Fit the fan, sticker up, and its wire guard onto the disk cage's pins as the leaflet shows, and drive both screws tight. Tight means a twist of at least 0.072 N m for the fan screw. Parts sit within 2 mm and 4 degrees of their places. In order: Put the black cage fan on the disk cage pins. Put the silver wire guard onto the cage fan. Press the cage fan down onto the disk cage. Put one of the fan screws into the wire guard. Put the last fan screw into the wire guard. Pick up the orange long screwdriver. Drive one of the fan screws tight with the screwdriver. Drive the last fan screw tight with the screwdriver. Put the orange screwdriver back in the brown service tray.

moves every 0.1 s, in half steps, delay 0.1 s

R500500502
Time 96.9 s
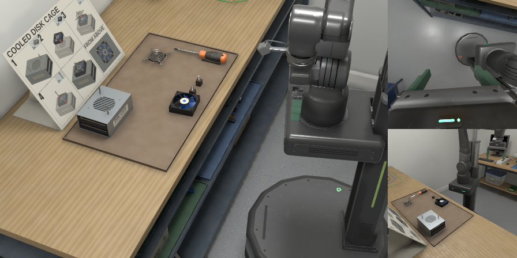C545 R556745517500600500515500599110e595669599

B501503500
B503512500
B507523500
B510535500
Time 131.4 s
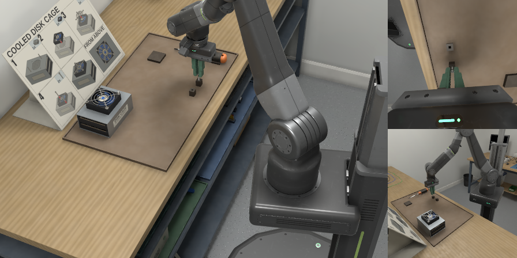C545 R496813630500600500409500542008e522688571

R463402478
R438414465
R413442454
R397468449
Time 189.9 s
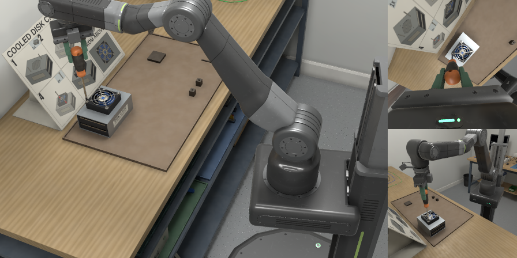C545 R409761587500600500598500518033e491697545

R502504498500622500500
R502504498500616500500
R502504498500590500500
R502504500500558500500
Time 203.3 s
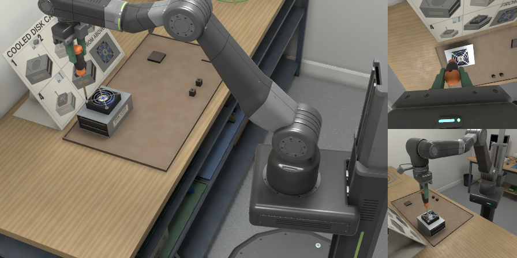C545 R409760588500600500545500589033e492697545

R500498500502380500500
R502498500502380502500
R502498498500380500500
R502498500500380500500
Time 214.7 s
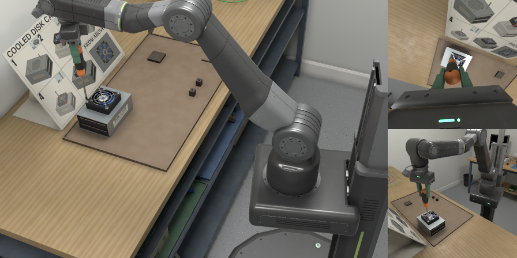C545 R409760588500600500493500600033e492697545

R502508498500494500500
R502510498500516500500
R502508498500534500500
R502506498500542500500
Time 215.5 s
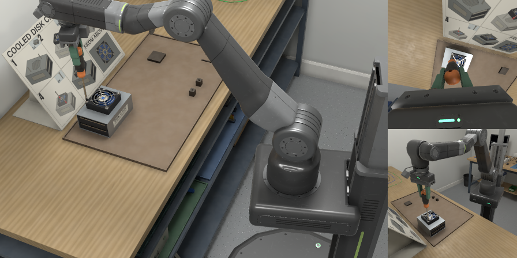C545 R409762588500600500510500600033e492697545

hold
R502500500500498500500
R502490500500494500500
R506476504
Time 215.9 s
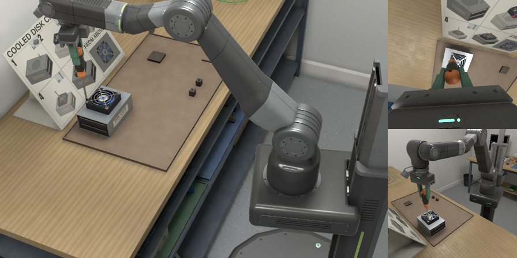C545 R409762588500600500510500599033e492697545

R517460511500504504500
R542460532497520510500
R567468557495536516500
R592474577491552524500
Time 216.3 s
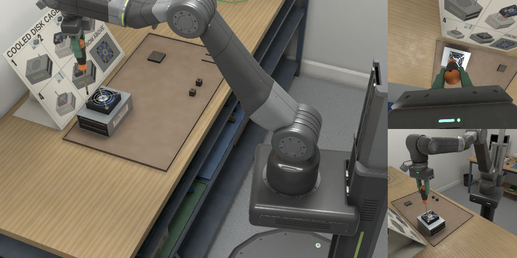C545 R415755593495600499518502598033e500691547

R607478587487566529500
R615486590482574531500
R615498588476578533500
R616508582470582536500
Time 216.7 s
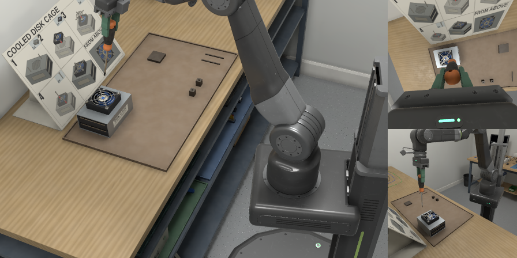C545 R434752609475597496555517581033e518682550

R618518578464586538500
R616528572458586538500
R612538566454582540500
R607546560450580541500
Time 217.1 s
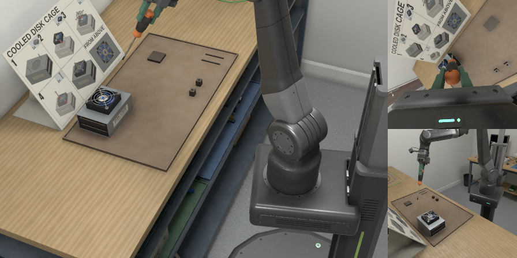C545 R459756626447584496581552527032e536676552

R603554555446576543500
R597564551442572545500
R593572549438570547500
R589580547437564551500
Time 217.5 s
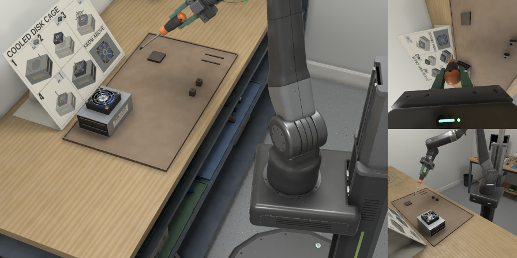C545 R483770640420560506550572451033e548678565

R585588548435560553500
R581598550435556555500
R577604550437552557500
R571604548443544557500
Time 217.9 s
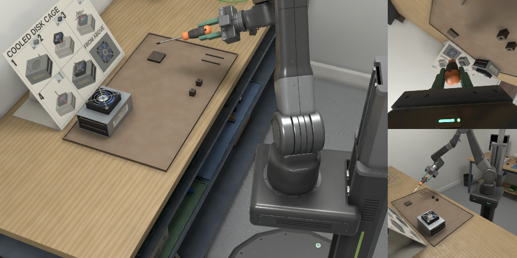C545 R499787650408535520500551414032e556688584

R560598545451536553500
R544584536462526540500
R527568525474518529500
R513556511487510517500
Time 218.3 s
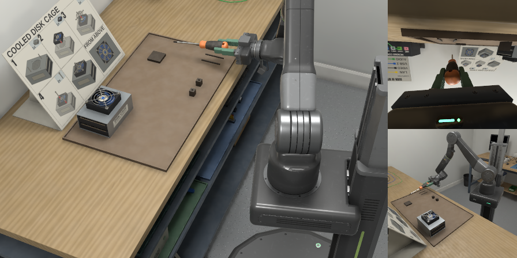C545 R512808660408511537463509407032e567711609

R506550504
R500538500
R498526498500500500500
R498514498
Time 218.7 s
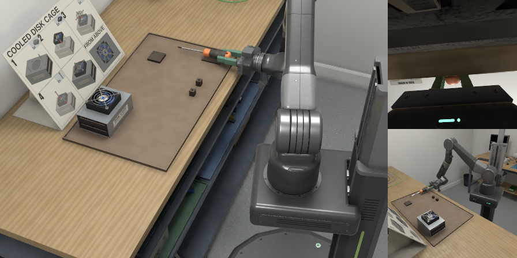C545 R514820662409506541459500409032e570724617

R500504498
hold
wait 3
R498498498
R496498498
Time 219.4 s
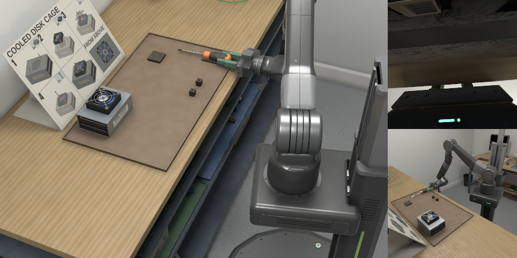C545 R514821661409506541459500409032e570725617

hold
hold
hold
R500502498
R500504498500500500524
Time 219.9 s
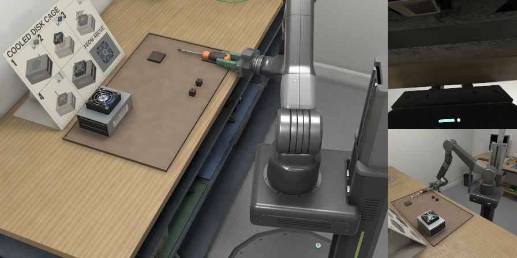C545 R514821661409506541459500409032e570725617

hold
hold
hold
hold
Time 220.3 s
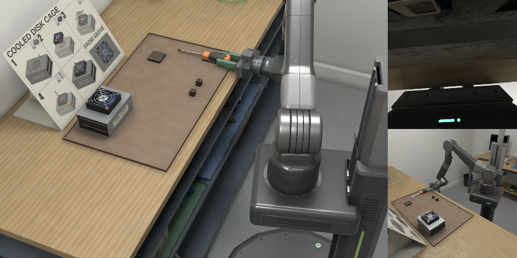C545 R514821661409506541459500409045e570725618

hold
R500498498
R508492494
R519482489500500500540
R535464482498500498540
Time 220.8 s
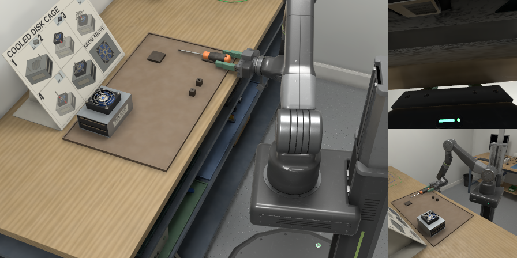C545 R515821661409506541459500409056e571723617

R545448478498500494540
R551434475495500488540
R549430477493500486535
R541438480495500488500
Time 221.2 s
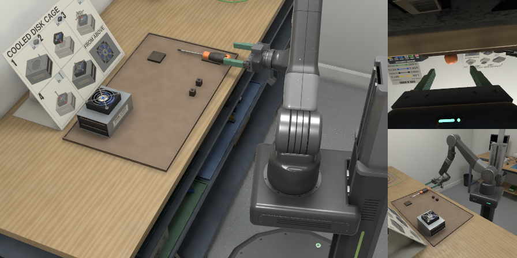C545 R524811657410511541459500409096e575713609

R531454484495500490500
R517472489498500494500
R508484494500500496500
hold
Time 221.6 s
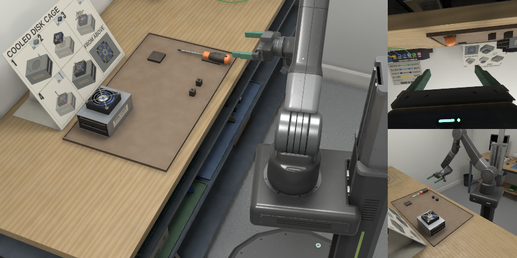C545 R531801654411519541458500409110e577700597

hold
hold
hold
hold
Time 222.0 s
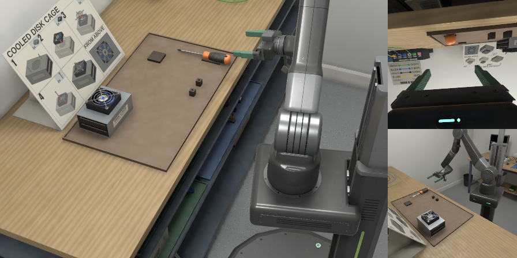C545 R531800654411520541459500409110e577700597

hold
hold
hold
hold
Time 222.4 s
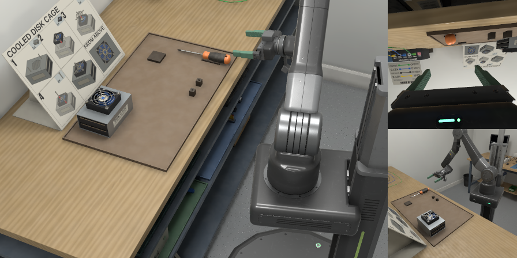C545 R531800654411520541459500409110e577700597

hold
